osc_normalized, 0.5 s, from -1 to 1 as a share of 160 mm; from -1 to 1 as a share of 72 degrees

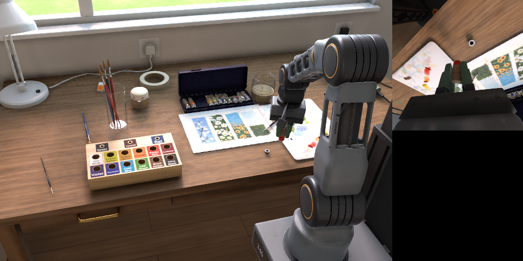R -2 -347 70, 1 1 -100, 90 -43 1, 16. Base. Camera 525 496 794, -23 -76 -61, -96 27 3

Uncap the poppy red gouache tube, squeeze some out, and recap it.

[-0.502, -0.094, -0.076, -0.001, 0.002, -0.211, 0.78, 0.000, 0.000, 0.000]
